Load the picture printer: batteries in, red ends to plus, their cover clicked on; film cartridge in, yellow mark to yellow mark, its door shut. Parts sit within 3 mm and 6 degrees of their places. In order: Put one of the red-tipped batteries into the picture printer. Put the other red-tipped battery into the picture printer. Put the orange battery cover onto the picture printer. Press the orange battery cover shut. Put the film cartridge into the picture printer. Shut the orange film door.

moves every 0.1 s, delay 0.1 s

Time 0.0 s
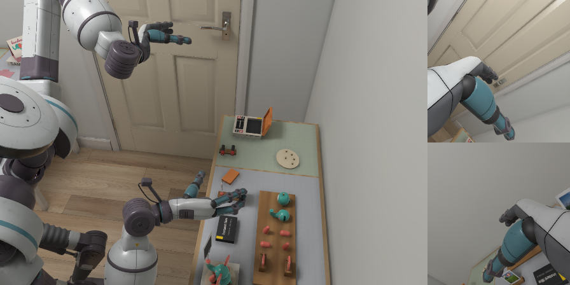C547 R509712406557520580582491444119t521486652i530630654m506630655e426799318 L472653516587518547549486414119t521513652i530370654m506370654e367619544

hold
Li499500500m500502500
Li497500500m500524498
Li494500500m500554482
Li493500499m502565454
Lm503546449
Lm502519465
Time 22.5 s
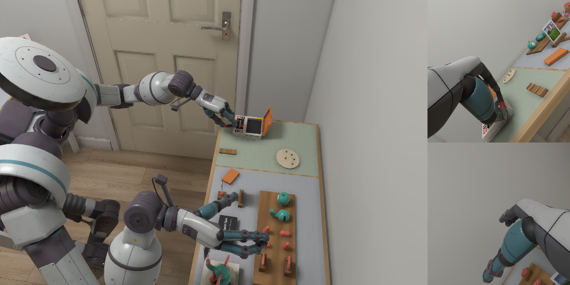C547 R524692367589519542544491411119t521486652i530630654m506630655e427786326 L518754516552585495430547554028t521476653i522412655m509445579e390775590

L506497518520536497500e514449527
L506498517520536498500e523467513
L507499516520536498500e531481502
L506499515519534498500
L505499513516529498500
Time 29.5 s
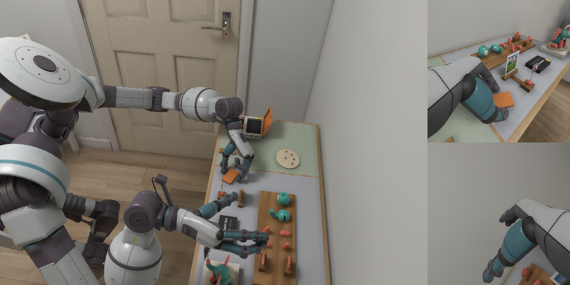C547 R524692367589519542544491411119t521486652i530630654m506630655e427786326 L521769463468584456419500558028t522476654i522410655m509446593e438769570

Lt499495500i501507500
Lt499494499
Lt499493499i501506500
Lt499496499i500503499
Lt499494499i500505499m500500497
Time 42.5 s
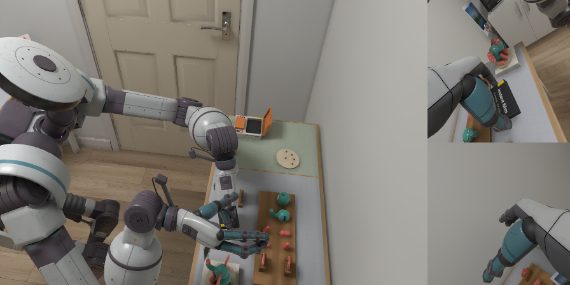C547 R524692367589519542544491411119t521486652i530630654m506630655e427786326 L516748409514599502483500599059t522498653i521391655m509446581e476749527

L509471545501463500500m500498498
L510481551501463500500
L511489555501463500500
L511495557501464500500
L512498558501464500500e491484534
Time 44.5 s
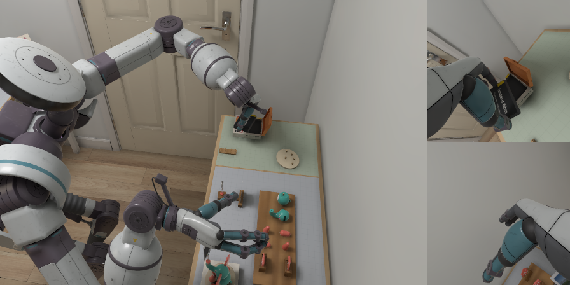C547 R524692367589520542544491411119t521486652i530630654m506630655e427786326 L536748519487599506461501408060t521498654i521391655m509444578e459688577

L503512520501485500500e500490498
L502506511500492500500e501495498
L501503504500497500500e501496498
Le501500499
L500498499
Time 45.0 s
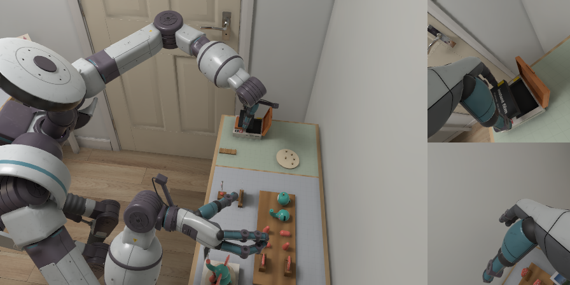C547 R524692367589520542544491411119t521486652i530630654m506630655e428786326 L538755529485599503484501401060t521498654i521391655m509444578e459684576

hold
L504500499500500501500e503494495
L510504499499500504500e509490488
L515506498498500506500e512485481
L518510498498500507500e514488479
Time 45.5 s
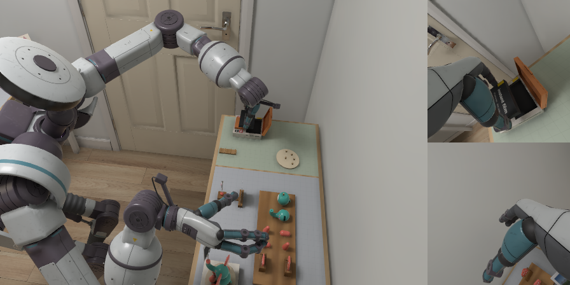C547 R524692367589519542544491411119t521486652i530630654m506630655e427786326 L540755528483599503484500401060t521498654i521391655m509444578e461682574

L517509498499500505500e513493481
L512510499e508497488
L506509500500500500500
L502507500
L501505501
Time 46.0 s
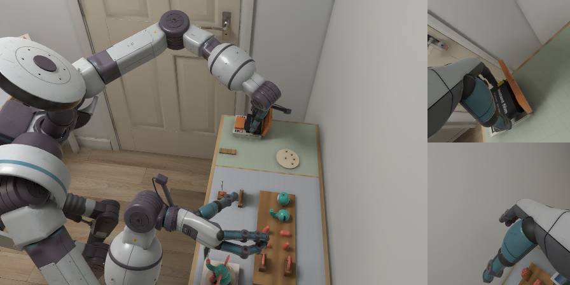C547 R524692367589520542544491411119t521486652i530630654m506630655e427786326 L546760528476597501485497401060t521498654i521391655m509444578e466679566

L501503503
L501501503501500499500
L501500500503500499500
L502500498504500499500
L503501498t501488501
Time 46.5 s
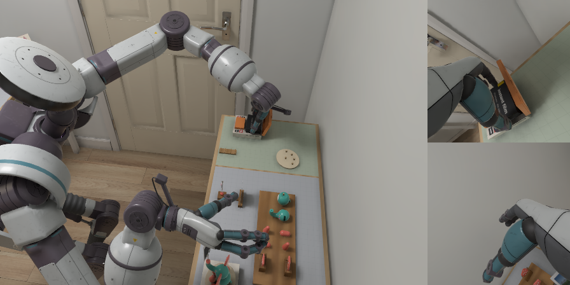C547 R524692367589519542544491411119t521486652i530630654m506630655e427786326 L547761528477597502485499401061t521498654i521391655m509444578e467679565

L501501499501500498500
L499501500499500495500
L498501500499500493500
L497502501499500492500
L498502500499500493500
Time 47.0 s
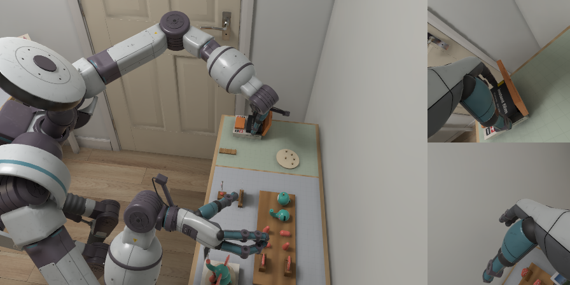C547 R524692367589519542544491411119t521486652i530630654m506630655e427786326 L547762528483598504485501401060t521498654i521391654m509444578e466680566

hold
hold
hold
L500501500t501494500i501505500
L500502500t501500500i500501500
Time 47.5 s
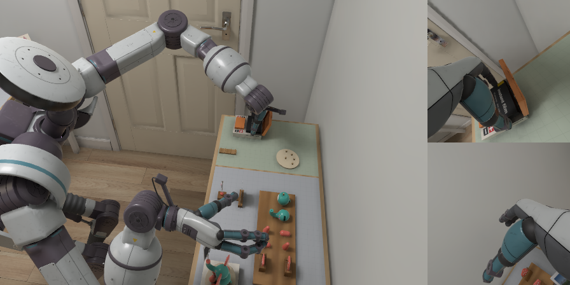C547 R524692367589519542544491411119t521486652i530630654m506630655e427786326 L547762528489599503485501401060t521498654i521391654m509444578e464680569

Lt500501500i500499500
hold
L500497500t500501500i500499500
L500494500i500499500
L501488500499500499500t500504500i500495500m500501503
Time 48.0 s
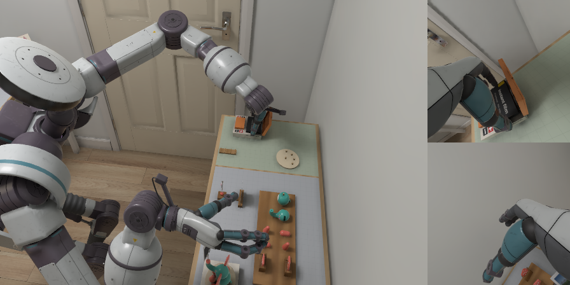C547 R524692367589520542544491411119t521486652i530630654m506630655e427786326 L547762528489599503485501401063t521500653i521389654m509444578e464680569

L502482499499500497500t500503500i500494500m500502508e495490503
L503474499499500494500m500502509e492487506
L503469499499500492500t500499500i501498500m500501509e490487508
L504469500498500491500m500500506e489487509
L503475500498500491500m500499504e489489509
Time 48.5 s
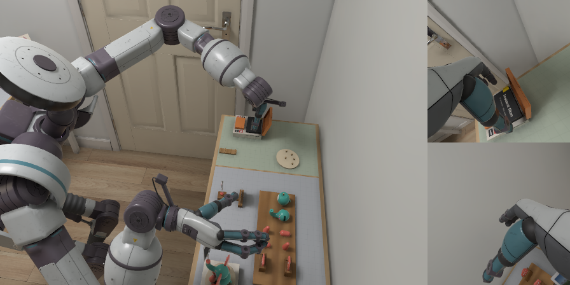C547 R524692367589519542544491411119t521486652i530630654m506630655e427786326 L548752527496600501485501401068t521503653i521383654m509446588e461675571

L503481499498500493500
L502488499499500496500m500500501
L502494500499500498500m500500501
L501498500
hold
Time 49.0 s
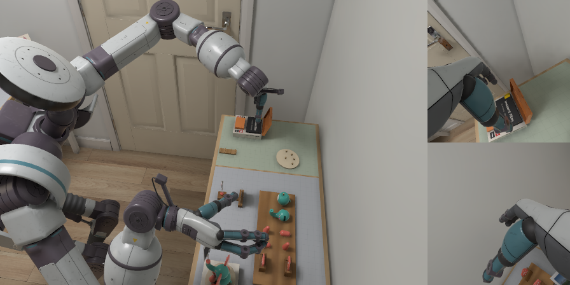C547 R524692367589519542544491411119t521486652i530630654m506630655e427786326 L550743527506600499485500401067t521502653i522383654m509446592e458672574

hold
L504500499t500498500i500504500
L510500498501499499500t500494500i500508500
L519500497t500491500i500510500
L526500496t500490500i500511500
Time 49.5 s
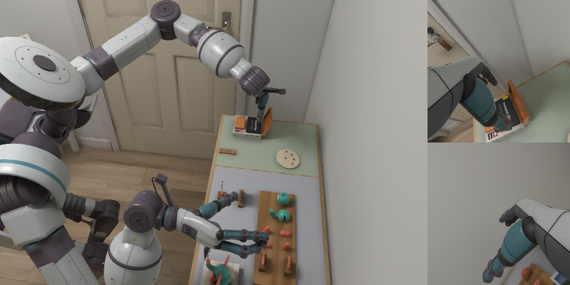C547 R524692367589519542544491411119t521486652i530630654m506630655e427786326 L552743527507600499486500401060t521498654i522389654m509446593e459672573

L530501495t500490500i500511500e516501480
L530504495t500490500i500506500e516501479
L525509496500500500500t500491500i500505500
L517515497t500500499i500504500
L506517500t500491499i501515499m500500497
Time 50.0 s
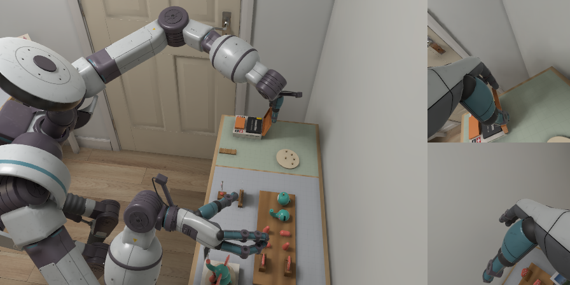C547 R524692367589520542544491410119t521486652i530630654m506630655e427786326 L566745525506600499486500401039t521483654i522402654m509446593e467674564

L496515501t500499500i500502500m499500500
L485507503500500497500t500498500i500499500m500500501
L477501503499500495500i499494500e484497521
L471498505498500491500e477496529
L469499505498501489500e473499533
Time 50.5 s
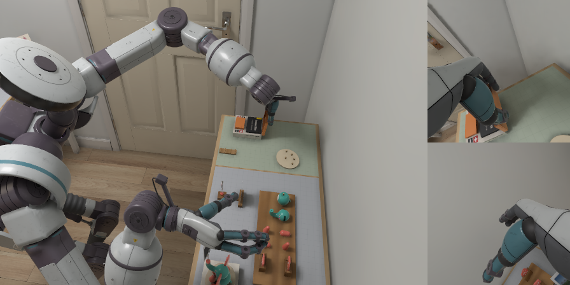C547 R524692367589519542544491411119t521486652i530630654m506630655e428786326 L561750525511599499486500401035t522481653i522405654m509446593e465676567

L467502506498501488500t499500500e472503533
L467507505498500488500e473507531
L470512505498500488500e474508528
L473515504498500488500
L478518504498500488500t500499500
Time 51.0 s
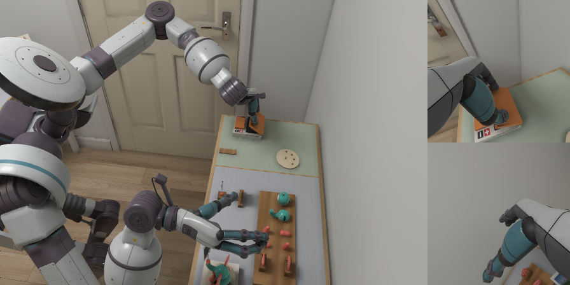C547 R524692367589519542544491411119t521486652i530630654m506630655e427786326 L546753528533594496485501401036t521481653i521404654m509446593e451678583

L483517503498500489500
L488516502498500492500
L493513501499500496500
L497510500
L499510500500500500500t499501500
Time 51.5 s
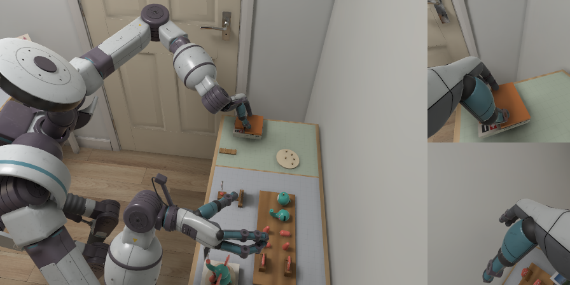C547 R524692367589519542544491411119t521486652i530630654m506630655e428786326 L540759529547588493485500401034t523480653i521404654m509446593e444684591

L500510500t498501500
L500510501e503500498
Lt497502501i500500501
Lt495502501
hold
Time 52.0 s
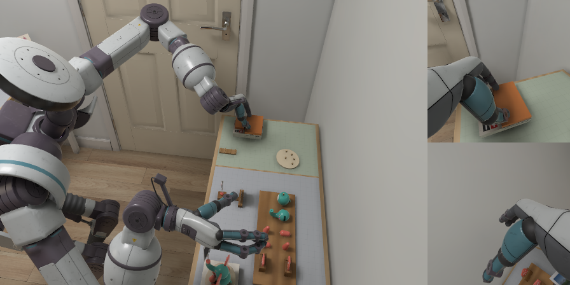C547 R524692367589519542544491411119t521486652i530630654m506630655e427786326 L539760529548588493485500401034t524479653i522404655m509446593e443684591

L502510500t494502500i499499500
Lt494504500i499498500
L501507500t494508500i499494500
L501502500t493513499i499489500
L499493500t493519499i499484500
L496483499t493521498i499484499
L490471498t499515499i500490500e493486502
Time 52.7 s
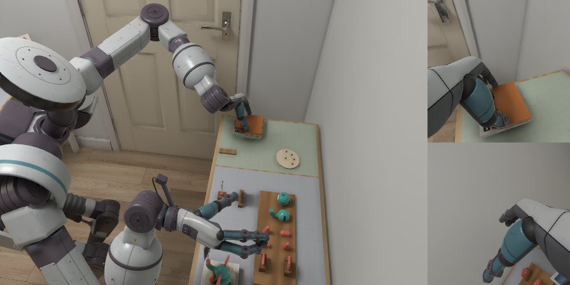C547 R524692367589520542544491411119t521486652i530630654m506630655e427786326 L539758529547588493485500401055t518494653i521391655m509446593e443684591

L483465498t504507500i501493500e489483504
L475462497t505504501i501494500
L470463496
L470467496t501500501
L474472497e486488506
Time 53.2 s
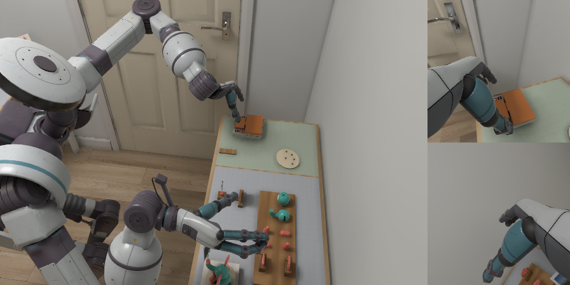C547 R524692367589519542544491411119t521486652i530630654m506630655e428786326 L527741527547588493485500401073t521506653i521379654m509446593e436678595

L481481497e491490503
L488487498i500501500
hold
L499498500
hold
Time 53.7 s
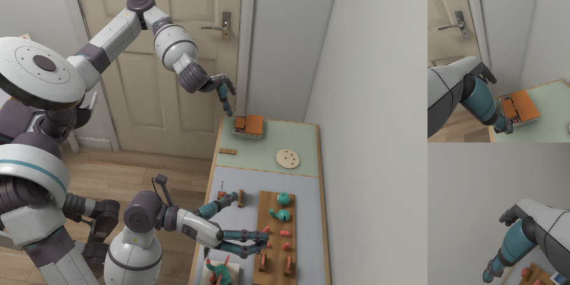C547 R524692367589519542544491411119t521486652i530630654m506630655e427786326 L520733526547588493485500401072t521505654i521380654m509446593e431674597

hold
hold
hold
hold
hold
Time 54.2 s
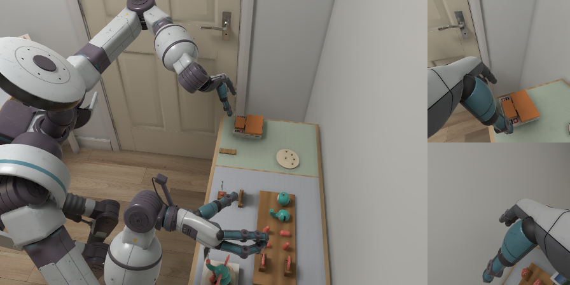C547 R524692367589519542544491411119t521486652i530630654m506630655e427786326 L520733526547588493485500401072t521505654i521380654m509446593e431674597

hold
hold
hold
hold
hold
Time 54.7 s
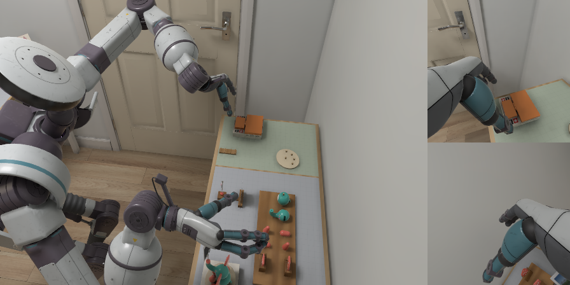C547 R524692367589519542544491411119t521486652i530630654m506630655e427786326 L520733526547588493485500401072t521505654i521380654m509446593e432674597

done
